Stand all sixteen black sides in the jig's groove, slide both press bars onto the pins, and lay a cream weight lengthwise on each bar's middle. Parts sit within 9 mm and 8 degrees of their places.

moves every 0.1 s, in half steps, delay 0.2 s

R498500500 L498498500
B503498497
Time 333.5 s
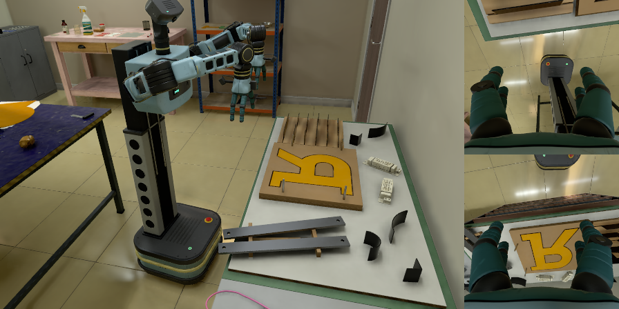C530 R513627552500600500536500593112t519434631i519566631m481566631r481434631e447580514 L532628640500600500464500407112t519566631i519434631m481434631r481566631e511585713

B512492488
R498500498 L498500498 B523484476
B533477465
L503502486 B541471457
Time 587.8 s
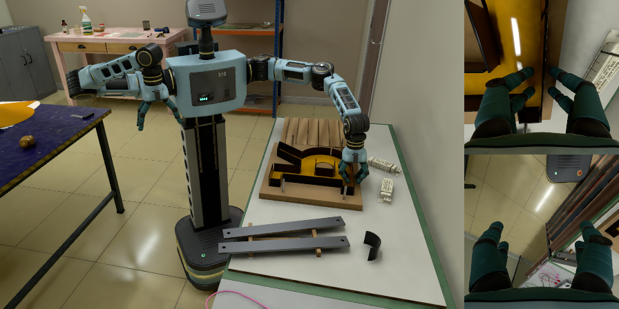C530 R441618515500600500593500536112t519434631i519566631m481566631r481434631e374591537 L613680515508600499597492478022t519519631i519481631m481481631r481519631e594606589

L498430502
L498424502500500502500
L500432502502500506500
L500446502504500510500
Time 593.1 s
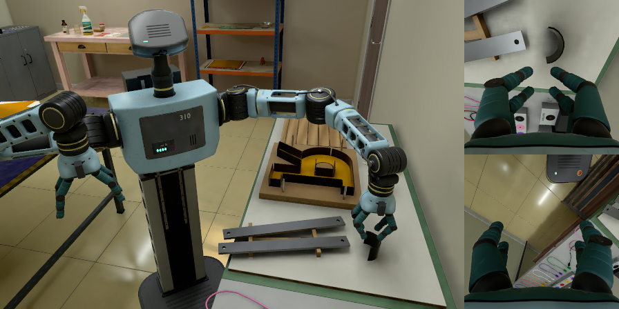C530 R421618407500600500591500542112t519434631i519566631m481566631r481434631e352591425 L596664425500600500599500484025t519521631i519479631m481480631r481521631e571601498

L504504508
L513508513
L529520525
L542532536
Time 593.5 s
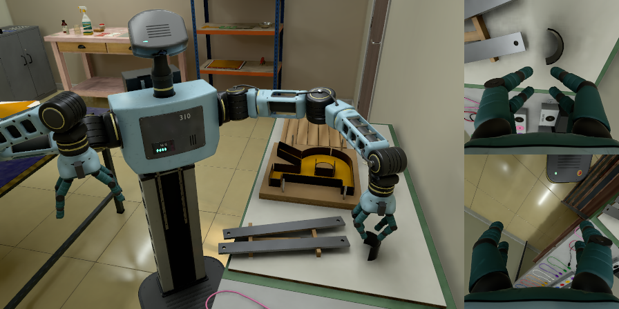C530 R421618407500600500591500542112t519434631i519566631m481566631r481434631e352591425 L596665426500600500599500484025t519521631i519479631m481480631r481521631e571601498

L552550544
L554564546
L540570536
L525566523t500495500i500505500m500504500r500495500
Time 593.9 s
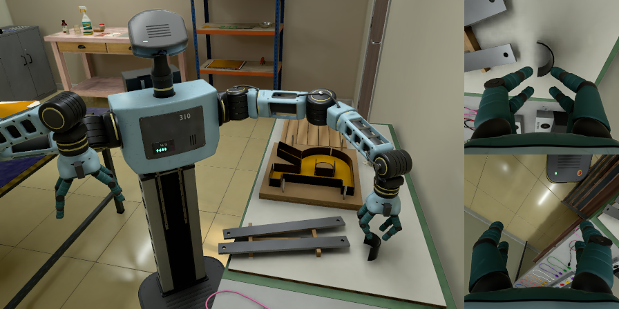C530 R421618408500600500591500542112t519434631i519566631m481566631r481434631e352591425 L604672432500600500599500484025t519521631i519479631m481480631r481521631e573604501

L510552510
L502538504t500495500m500504500
Lt500495500i500505500m500504500r500495500
L498508502t500495500i500505500m500504500r500495500
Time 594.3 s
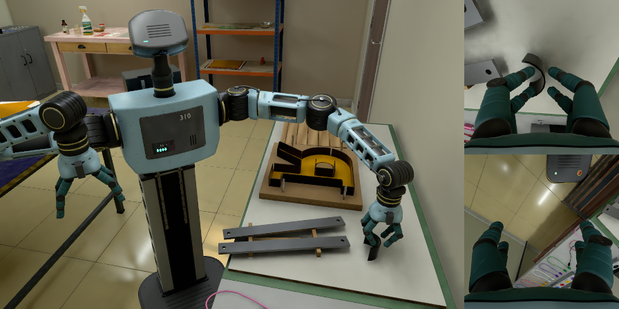C530 R421618407500600500591500542112t519434631i519566631m481566631r481434631e352591425 L607681434500600500599500484016t519516631i519483631m481483631r481517631e573608501

Lt500495500i500505500m500504500r500495500
L498500502t500495500i500505500m500504500r500495500
Lt500495500i500505500m500504500r500495500
Lt500495500i500505500m500504500r500495500
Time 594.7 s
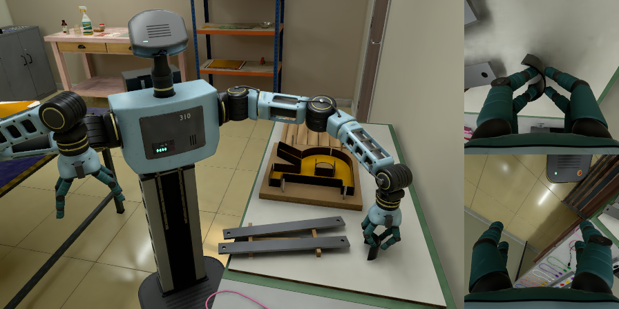C530 R421618408500600500591500542112t519434631i519566631m481566631r481434631e352591425 L607683434500600500599500484006t519510631i519489631m481487631r481511631e572609501

Lt500501500i500499500m500502500r500495500
Lt500496498i500506497m500505498r500496498
Lt500492495i500514493m500512494r500489494
Lt500487494i500520490m500518491r500483491
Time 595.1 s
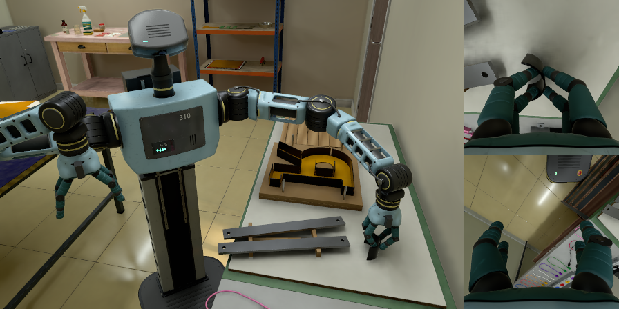C530 R421618407500600500591500542112t519434631i519566631m481566631r481434631e352591425 L607682434500600500599500484004t519509631i519489632m481488631r481508632e572609500

Li500520490m500518491r500483490
Lr500483491
hold
hold
L498490502
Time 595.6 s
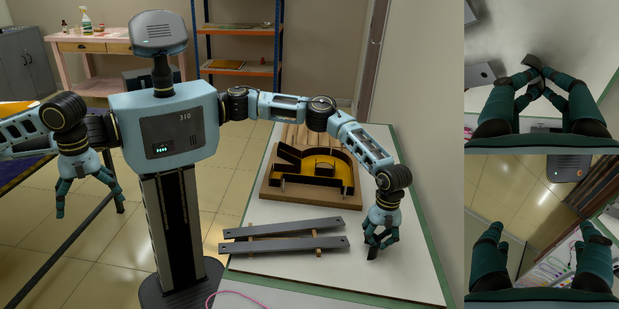C530 R421618408500600500591500542112t519434631i519566631m481566631r481434631e352591425 L607683434500600500599500484000t519507630i519491631m481490630r481507630e572609501

L498480502
L498464502
L498450502
L498430502
L498414502
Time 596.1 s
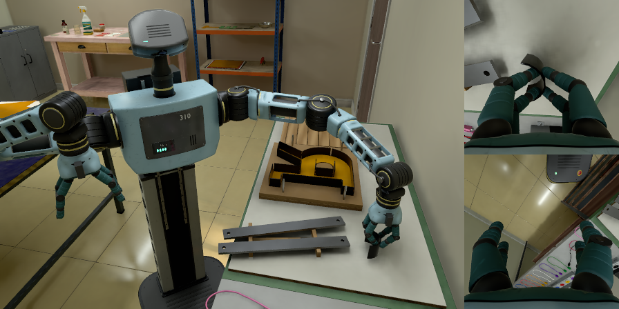C530 R421618407500600500591500542112t519434631i519566631m481566631r481434631e352591425 L607679434500600500599500484000t519507630i519491631m481490630r481507630e573607502

L498408502
L498412502
L500430502
L500450502
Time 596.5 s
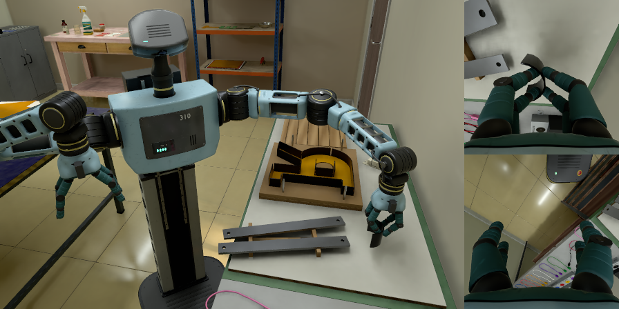C530 R421618408500600500591500542112t519434631i519566631m481566631r481434631e352591425 L607666434500600500599500484000t519507630i519491631m481490630r481507630e573603503

hold
L498486502
hold
hold
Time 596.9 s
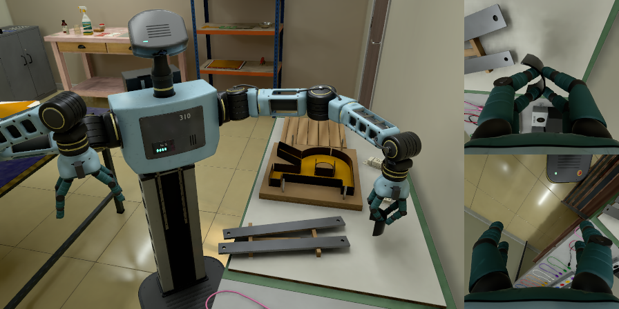C530 R421618407500600500591500542112t519434631i519566631m481566631r481434631e352591425 L607659434500600500599500484000t519507630i519491631m481490630r481507630e573601503

hold
B499500500
B492503500
L498498502 B479507501
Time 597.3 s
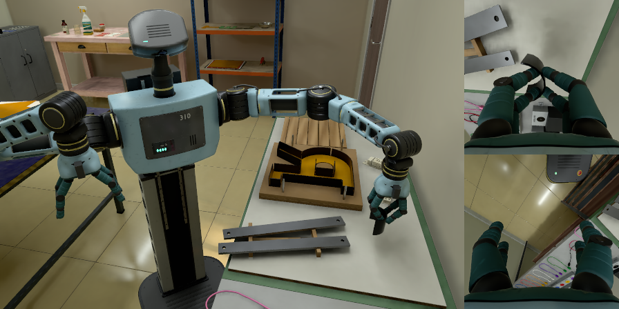C530 R421618408500600500591500542112t519434631i519566631m481566631r481434631e352591425 L607658434500600500599500484000t519507630i519491631m481490630r481507630e573600503

B464511502
B453514504
B447516504
B446517503
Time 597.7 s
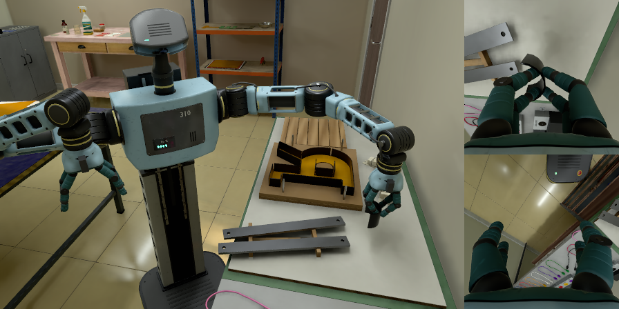C530 R419618421500600500590500543112t519434631i519566631m481566631r481434631e350591439 L606658449500600500599500485000t519507630i519491631m481490630r481507630e571600519

B451516503
B460513503
B472508502
B487504501
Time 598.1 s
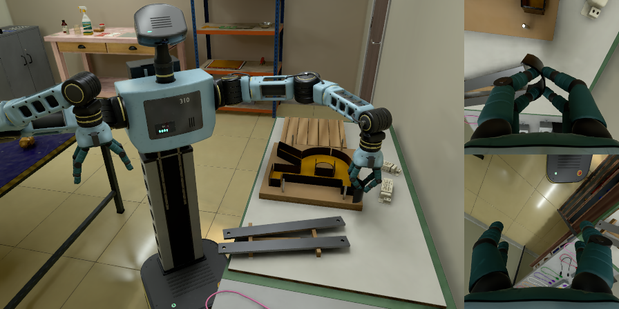C530 R417618444500600500590500544112t519434631i519566631m481566631r481434631e348591460 L603658474500600500599500486000t519507630i519491631m481490630r481507630e568601541

hold
hold
hold
hold
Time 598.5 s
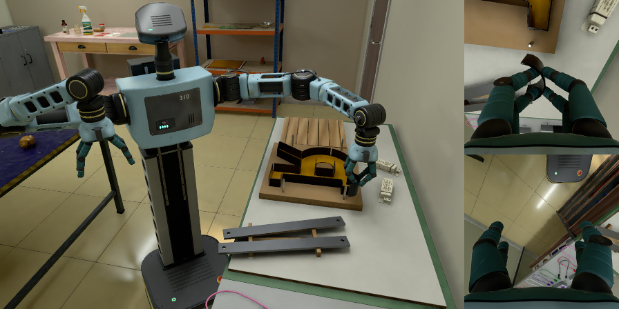C530 R417618446500600500590500544112t519434631i519566631m481566631r481434631e348591463 L603658477500600500599500486000t519507630i519491631m481490630r481507630e567601545

hold
hold
hold
hold
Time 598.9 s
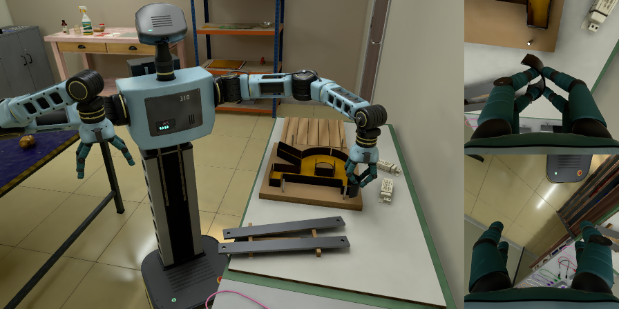C530 R417618447500600500590500544112t519434631i519566631m481566631r481434631e348591463 L603658477500600500599500486000t519507630i519491631m481490630r481507630e568600545

hold
hold
hold
L498498508500496500500
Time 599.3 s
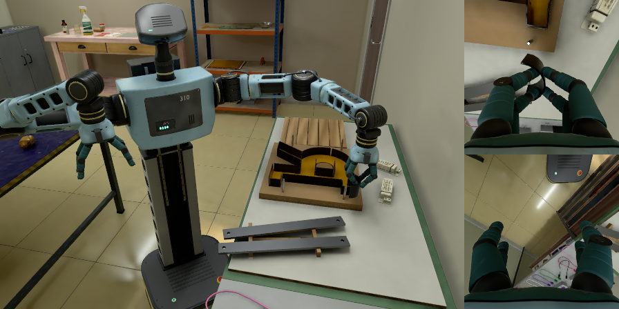C530 R417618446500600500590500544112t519434631i519566631m481566631r481434631e348591463 L603658477500600500599500486000t519507630i519491631m481490630r481507630e568600545

L497498514500494500500
L497498524500488500500
L496498534500484500500
L494498548500476500500
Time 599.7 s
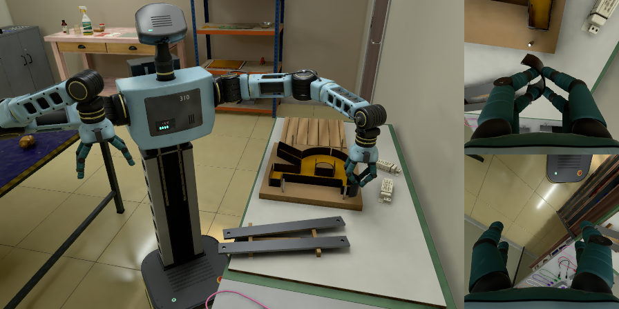C530 R417618447500600500590500544112t519434631i519566631m481566631r481434631e348591463 L603658478500600500599500489000t519507630i519491631m481490630r481507630e568600547

L491498560500468500500
L491498574500460500500
L490500584500454500500
L492500592500452502500
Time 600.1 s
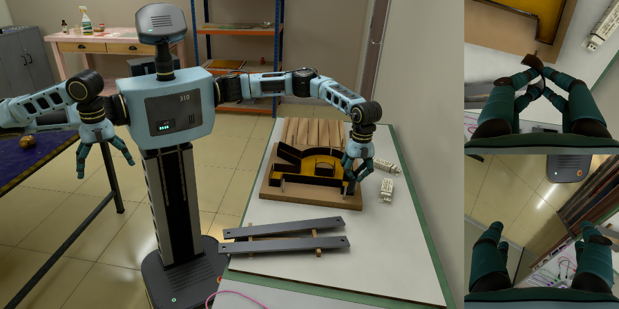C530 R417618447500600500590500544112t519434631i519566631m481566631r481434631e348591463 L602658487501600500600499505000t519507630i519491631m481490630r481507630e570601557

L490498596500450502500
L490498596500448502500
L490498596502448502500
L490498596502448500500
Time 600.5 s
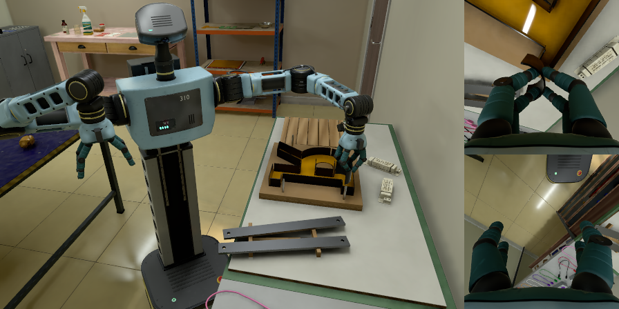C530 R417618447500600500590500544112t519434631i519566631m481566631r481434631e348591463 L601658502500600499595500532000t519507630i519491631m481490630r481507630e569603572

L490498596502448500500
L490498596500448500500
L490498596500448502500
L490498596500450502500
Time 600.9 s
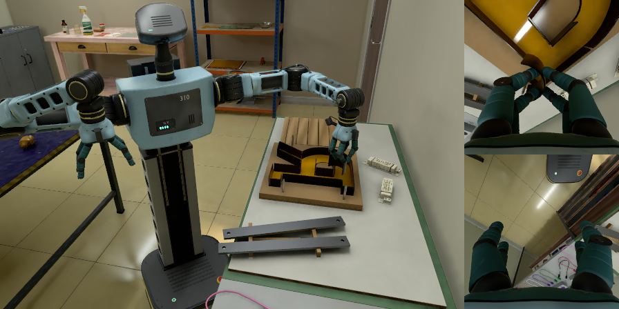C530 R417618447500600500590500544112t519434631i519566631m481566631r481434631e348591463 L599658517501600500581500558000t519507630i519491631m481490630r481507630e566607586

L490500598502450502500e461530570
L490500596502448500500
L490502596502448502500
L490506594502448500500
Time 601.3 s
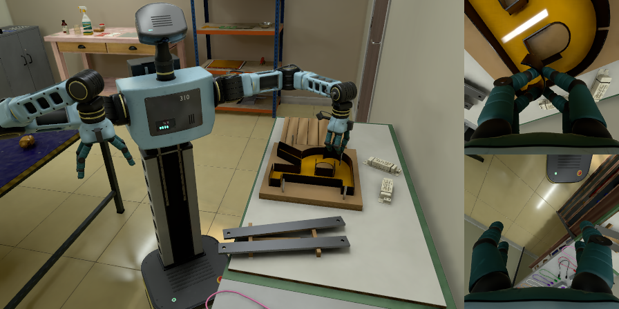C530 R417618447500600500590500544112t519434631i519566631m481566631r481434631e348591463 L598658532500600500561500579000t519507630i519491631m481490630r481507630e560611599

L490512592500450502500
L490520584500456500500
L491530574500462500500e456524542
L494550552502472500500
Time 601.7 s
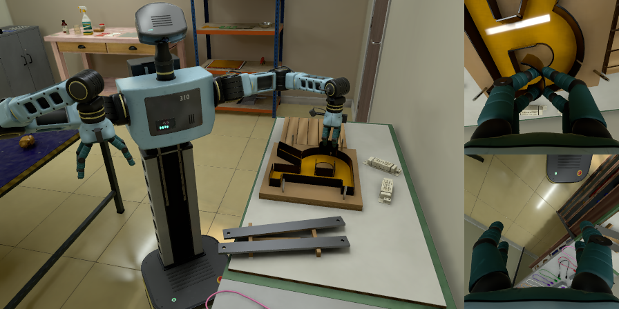C530 R417618447500600500590500544112t519434631i519566631m481566631r481434631e348591463 L597660547500600500537500593000t519507630i519491631m481490630r481507630e552615608

L497564532
L497564514502492500500
L498552506500496500500
L498534504
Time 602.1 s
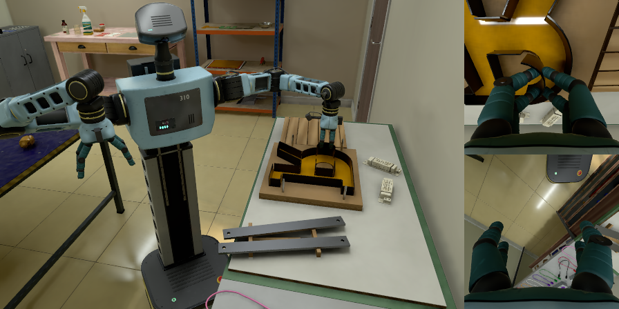C530 R417618447500600500590500544112t519434631i519566631m481566631r481434631e348591463 L596669554500600500525500597000t519507630i519491631m481490630r481507630e547617612

L498520502
L498508502
hold
hold
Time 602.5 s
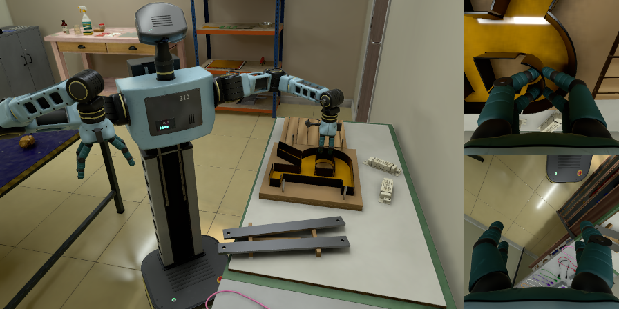C530 R417618447500600500590500544112t519434631i519566631m481566631r481434631e348591463 L596674554500600500524500597000t519507630i519491631m481490630r481507630e547617612

hold
L496498498
L496500494500498500500
L494502490500496500500
L494504490500494500500
L496506490500494500500t499490495i501519490m501517491r501484491
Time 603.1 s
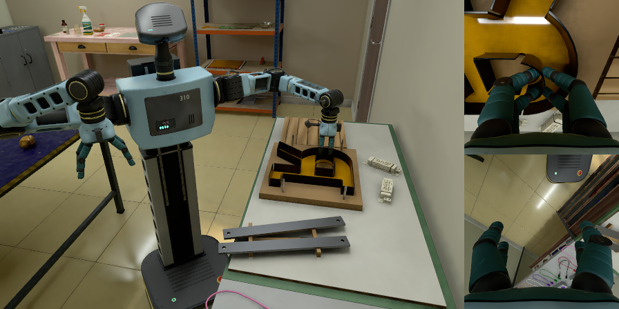C530 R417618447500600500590500544112t519434631i519566631m481566631r481434631e348591463 L596674553500600500524500597000t519507630i519491631m481490630r481507630e547617612

L496508494
L498510498
L498512500
L498514502
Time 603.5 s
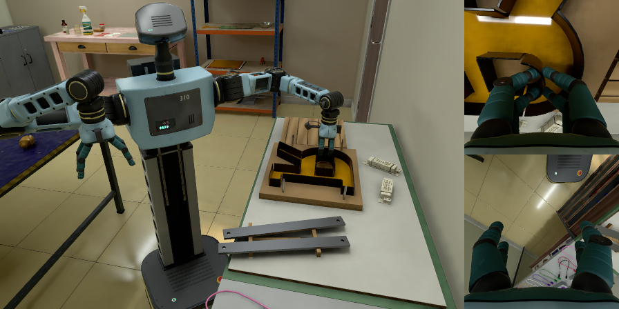C530 R417618447500600500590500544112t519434631i519566631m481566631r481434631e348591463 L595675552500600500521500598000t518507630i519491631m481491630r481507630e548617611

L498514502e498510500
L498514502e498510500
L498514500e500508498
L498512502
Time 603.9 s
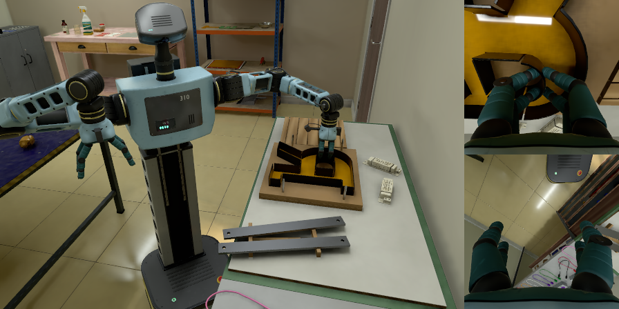C530 R417618447500600500590500544112t519434631i519566631m481566631r481434631e348591463 L596678552500600500521500598000t518507630i519491631m481491630r481507630e548618611

L498508502
hold
hold
hold
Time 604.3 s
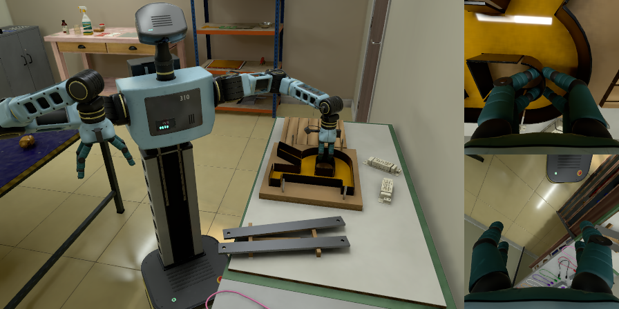C530 R417618447500600500590500544112t519434631i519566631m481566631r481434631e348591463 L596680552500600500521500598000t518507630i519491631m481491630r481507630e548618611

Lt500493497i501513494m501511495r501489495
Lt500498499i500503499m500503499r500497499
Lt500502500i500498500m500498500r500501500
Lt500504500i500496500m500496500r500503500
Lt500507500i500494500m500493500r500507500
Lt500509500i500493500m500491500r500509500
Lt500506500i500494500m500494501
